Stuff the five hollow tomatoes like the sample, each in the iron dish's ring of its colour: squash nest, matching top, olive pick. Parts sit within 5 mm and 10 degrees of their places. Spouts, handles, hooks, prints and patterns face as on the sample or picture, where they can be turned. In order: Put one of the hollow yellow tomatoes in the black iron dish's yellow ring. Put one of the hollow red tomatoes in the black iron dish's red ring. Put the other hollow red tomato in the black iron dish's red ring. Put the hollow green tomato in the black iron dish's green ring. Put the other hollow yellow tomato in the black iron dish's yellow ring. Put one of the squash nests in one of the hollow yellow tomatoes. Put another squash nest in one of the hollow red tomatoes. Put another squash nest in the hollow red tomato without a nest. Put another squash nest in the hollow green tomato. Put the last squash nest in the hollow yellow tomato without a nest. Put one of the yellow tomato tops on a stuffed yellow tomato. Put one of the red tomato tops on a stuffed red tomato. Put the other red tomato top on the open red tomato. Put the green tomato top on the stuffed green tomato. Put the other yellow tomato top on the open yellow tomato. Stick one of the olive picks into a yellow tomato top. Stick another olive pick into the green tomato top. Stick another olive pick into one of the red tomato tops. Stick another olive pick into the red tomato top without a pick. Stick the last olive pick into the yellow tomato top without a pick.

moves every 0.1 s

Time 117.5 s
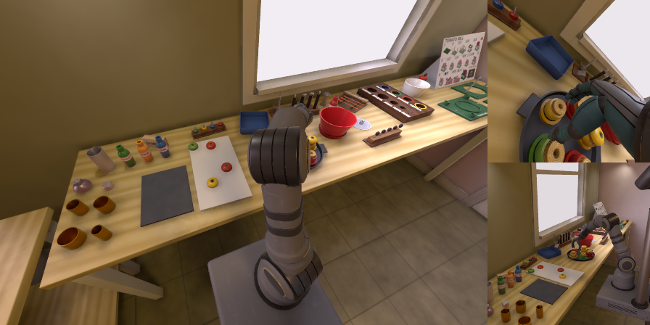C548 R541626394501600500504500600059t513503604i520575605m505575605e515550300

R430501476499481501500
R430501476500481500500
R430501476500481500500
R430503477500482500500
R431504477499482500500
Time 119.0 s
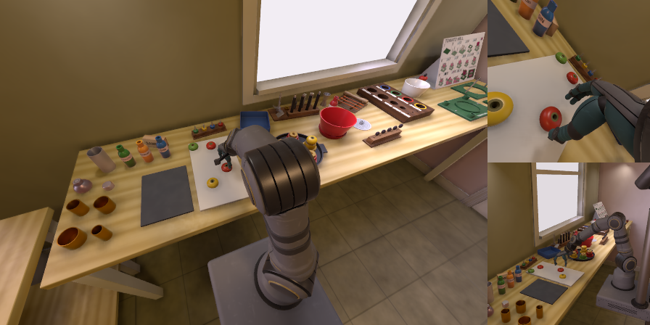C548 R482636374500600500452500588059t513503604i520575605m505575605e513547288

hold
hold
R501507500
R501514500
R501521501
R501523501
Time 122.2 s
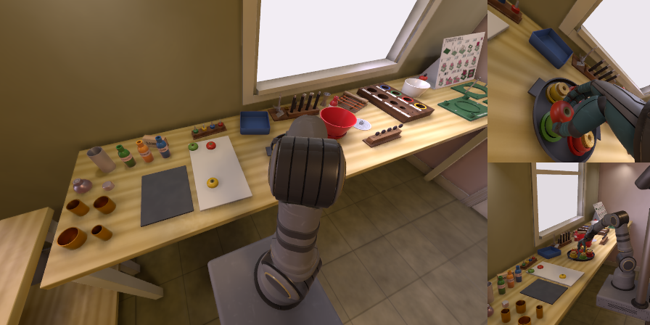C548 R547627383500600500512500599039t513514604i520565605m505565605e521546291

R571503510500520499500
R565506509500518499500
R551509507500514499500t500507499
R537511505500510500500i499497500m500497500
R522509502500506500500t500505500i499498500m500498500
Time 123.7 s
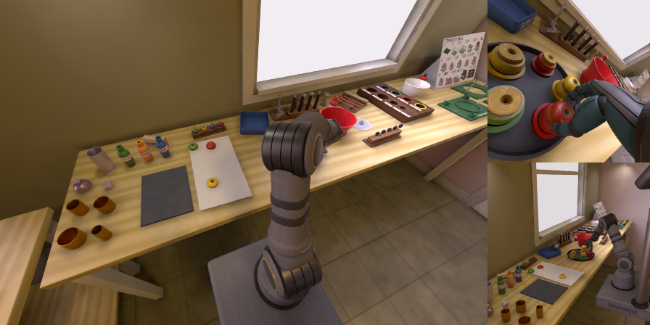C548 R573635387500600500536500593039t513513605i520565606m505566605e522553307

Rt500501500i500499500m500499500
Rt500499500i500501500m500501500
Rt500499500i500502500m500502500
Rt500498500i500502500m500502500
Rt500498500i500503500m500503500
Rt500497500i500503500
Rt500498500
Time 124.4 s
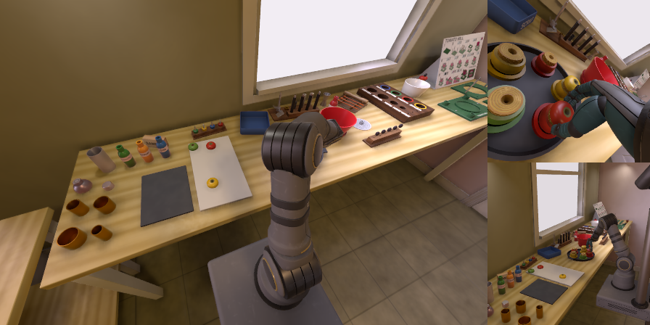C548 R573635387500600500536500593045t513510605i520568606m505569605e522553307

Rt500497500i500503500m500502500
R500497500t500494500i500506500m500506500
R499492501
R492485502500498500500
R482481504500496500500
R464481507500492500500
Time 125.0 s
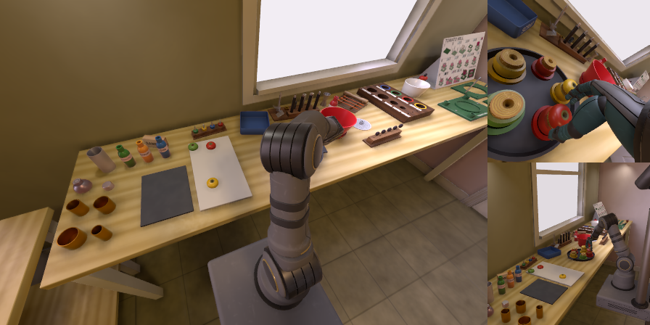C548 R571631387500600500534500594059t513504605i520575606m505575605e521552305

R448485510500489500500e485494484
R434490513500485500500e484495484
R426495515500484500500e484497487
R423498515500483500500e485499490
R422499515500483500500e484501493
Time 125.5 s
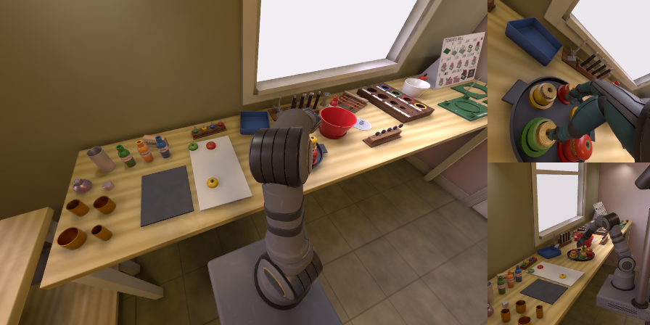C548 R548627392500600500517500599059t513503605i520575606m505575605e515550300

R422500515500482500500e484502496
R421500515500482500500e483504499
R421500515500482501500e483506502
R421500515500482501500
R421500515500482501500
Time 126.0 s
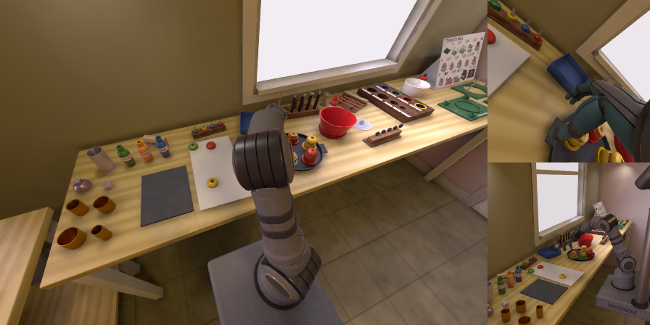C548 R517627397500600500494500600059t513503605i520575606m505575605e509552299

R421500515500482501500
R421502515500482500500
R422503515500482500500
R422505515500483500500
R423508515500483501500
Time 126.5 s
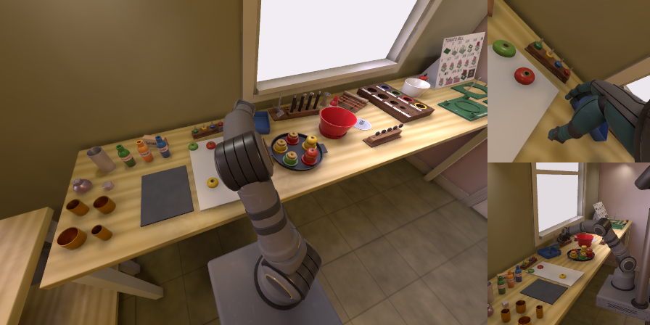C548 R487628402501600500470501595059t513503605i520575606m505575605e501557304

R427512514500484501500e477526520
R434516513500485501500e479528520
R449520510501488501500
R465521507501492501500
R481515504
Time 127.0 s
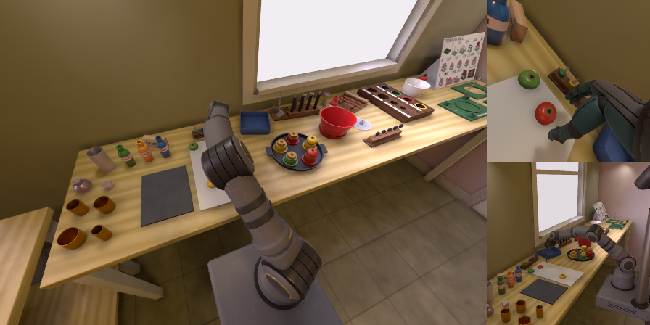C548 R463634407500600500453500589059t513503605i520575606m505575605e493567311

hold
R497504501500499500500
R500501500
hold
hold
hold
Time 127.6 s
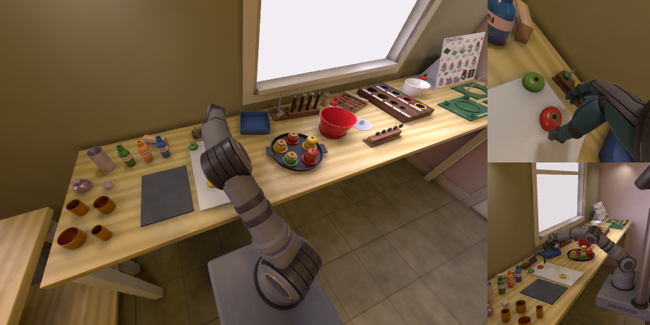C548 R461636407500600500452500588059t513503605i520575606m505575605e492569312

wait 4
R501506500
R502513500
R502520500
R501523500
R500520499
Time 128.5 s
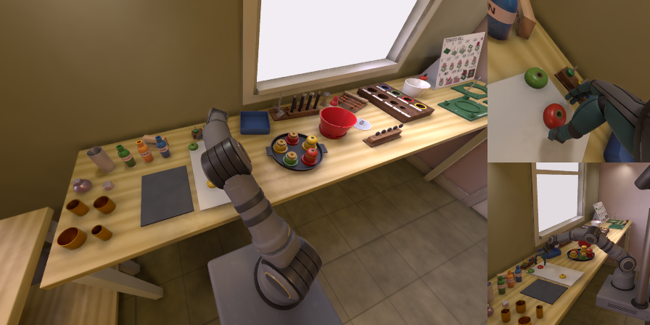C548 R461641407500600500452500588059t513503605i520575606m505575605e492570313

R500515500i500498500m500497500
R501509500t500506500i500493500m500492500
Rt500509500i500489500m500488500
Rt500509500i500489500m500488500
R501501500t500509500m500495500
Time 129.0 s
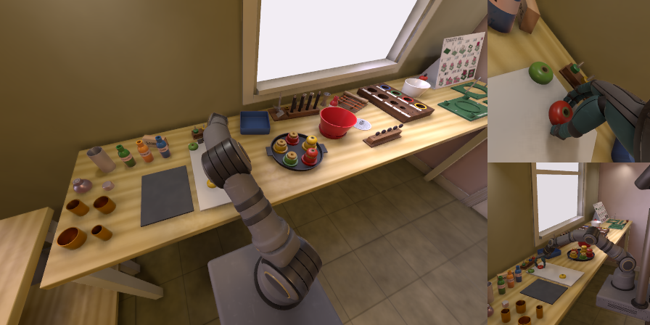C548 R461645407500600500452500588042t513510605i520565606m505564606e492571314

Rt500499500i500499500m500499500
Rt500503499i500499499m500498499
R500497500t501507499i499497499m500496499
R501491500
R504481501500501500500t500509499i500495500m500495499
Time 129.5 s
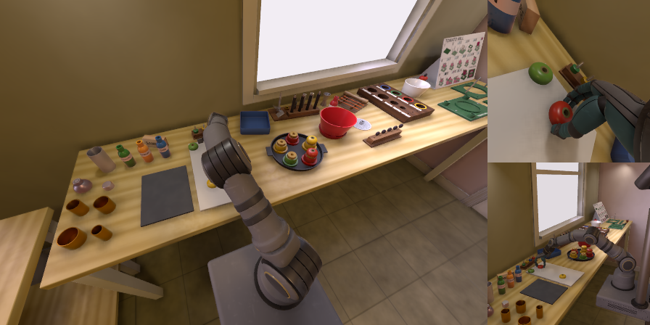C548 R462644407500600500452500588040t513511605i520564605m505563605e492570314

R511472501500502501500
R526465503500505501500i500495499m500495499
R543463504500508500500i499495499
R559466507500512500500e515483492
R569473507500514500500
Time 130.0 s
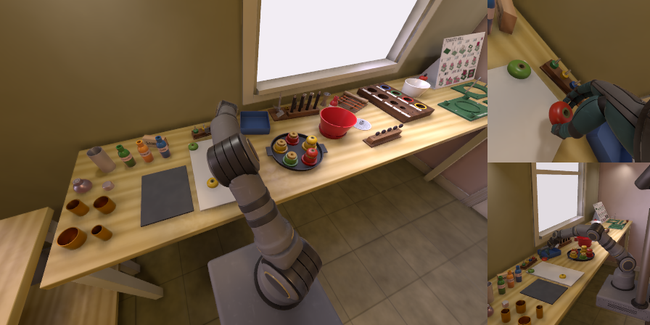C548 R474632409500600500460500592038t513511604i520563605m506562605e496565311

R575481508500515500500
R578487508499516500500
R579491508499516500500
R580494508500516500500
R580497508500516500500
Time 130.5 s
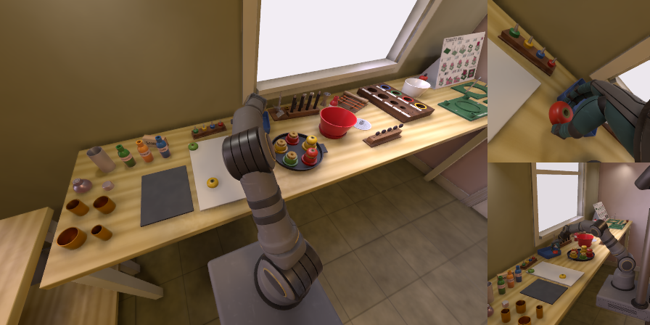C548 R504627412500600500480500598038t513511604i520563605m506562605e504561311

R580498508500516499500e516502512
R580499508500517499500e516504514
R580499508500517499500e516507516
R581500508500517500500e519509519
R580501508500516500500
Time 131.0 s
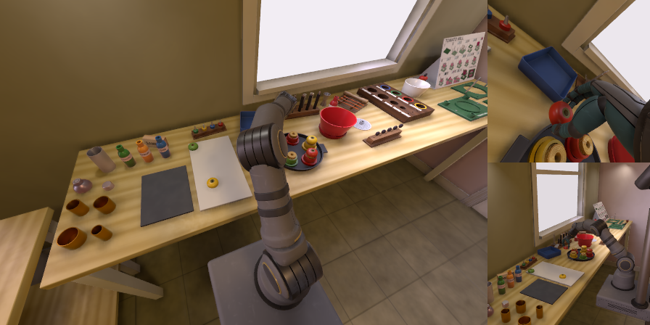C548 R535627415500600500502500600038t513511604i520563605m506562605e510562317

R576503508500515500500
R570505507500514500500
R556508506500512500500
R542510504500509500500
R525509502
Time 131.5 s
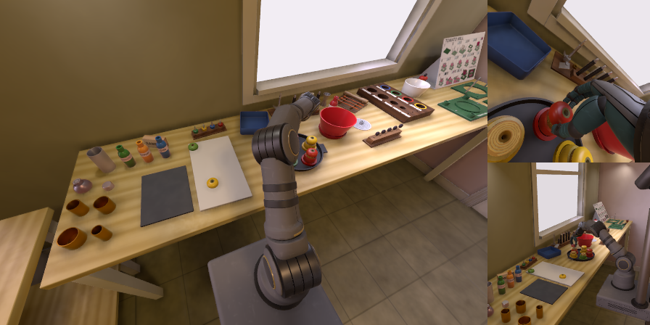C548 R558630418500600499518501598038t513511604i520563605m506562605e519568324

hold
hold
hold
hold
R500505502
R499509503
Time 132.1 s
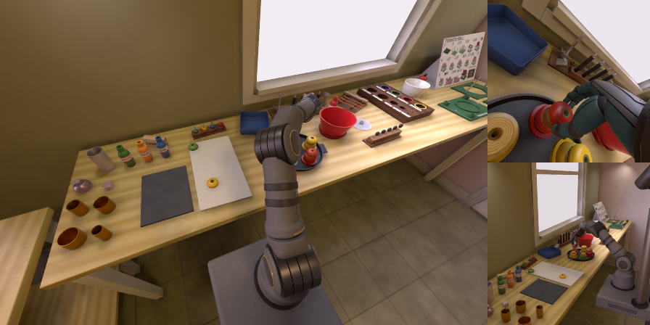C548 R560631418500600500519500598038t513511604i520563605m506562605e520569325

R499509503
R500507502
R500505501
R500505500
R500504500
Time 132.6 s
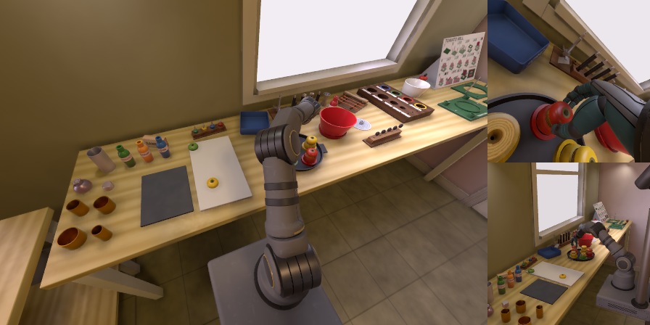C548 R560634419500600500519500598038t513511604i520563605m506562605e520570326

R500503500t501507500i500497500m500497500
Rt500502500i500499500m500499500
Rt500499500i500501500m500501500
Rt500499500i500501500
Rt500498500i500502500m500502500
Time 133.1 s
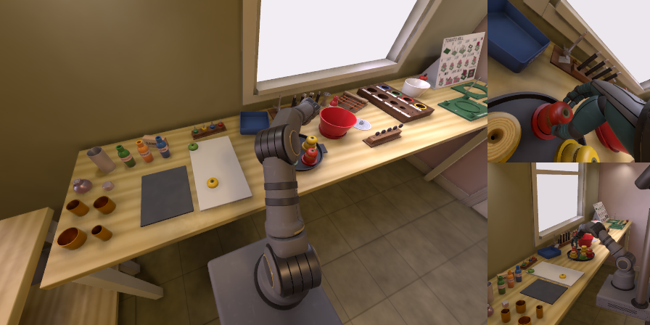C548 R560635419500600500519500598042t513509605i520564605m506564606e520570326

Rt500498500i500503500m500503500
Rt500495500i500507500m500507500
Rt500496500m500507500
Rt500499500
Rt500501500i500502500
R500499500t500499500i500504500m500504500
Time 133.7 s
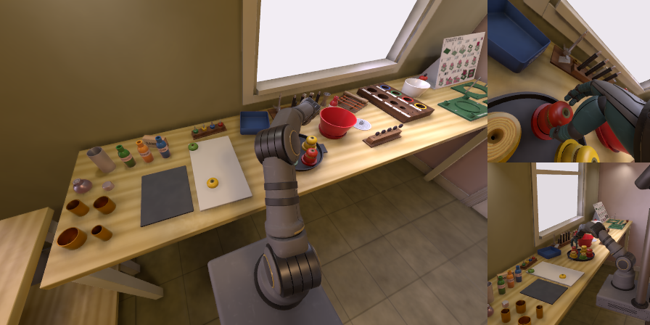C548 R560635419500600500519500598053t512506605i520571605m506571606e520570326

R500496500t500498500
R500491500
R500486500
R498482500
R487477499500497500500
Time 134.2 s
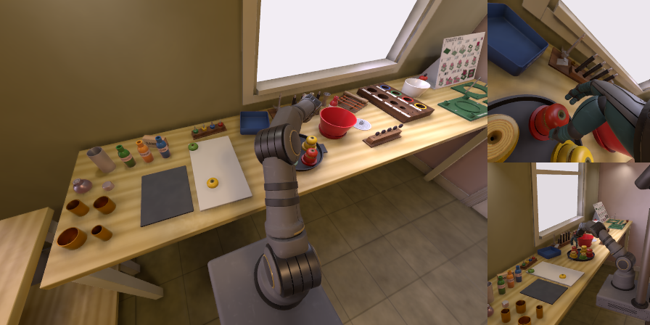C548 R559631419500600500519500598058t512504605i520575605m506575606e520569326

R472475497500495500500
R453479495500491500500e479486483
R439485493500489500500
R431492493500487500500
R427496492500486500500
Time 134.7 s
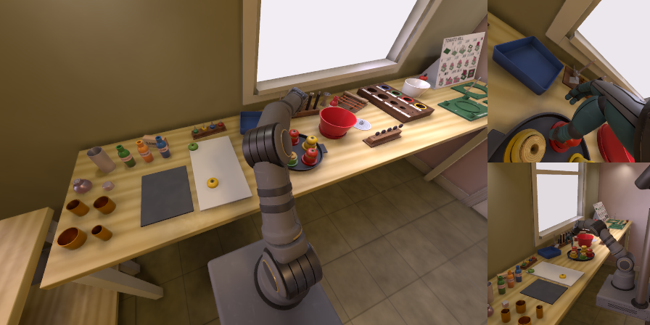C548 R540624417500600500507500600058t512504605i520575605m506575606e513564320

R426498492500486500500
R425499492500486500500
R425500492500486500500
R425500492500485500500
R426500491500486500500e480500488
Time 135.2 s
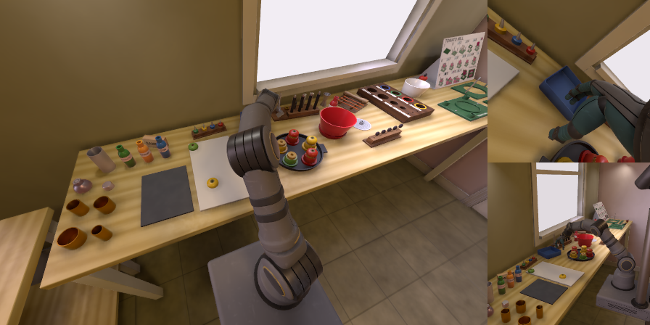C548 R511624414500600500488500599058t512504605i520575605m506575606e506561313

R426500492500486500500e479503490
R425500492500486500500
R425500492500486500500
R426501492500486501500
R426501492500485501500
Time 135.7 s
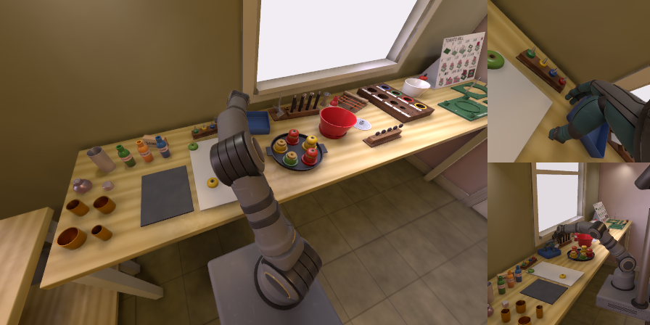C548 R483624410500600500470500595058t512504605i520575605m506575606e498562309

R426503492500486501500
R425505491500486500500
R426509492500486500500
R428512492500486500500e478524506
R434518493500487501500
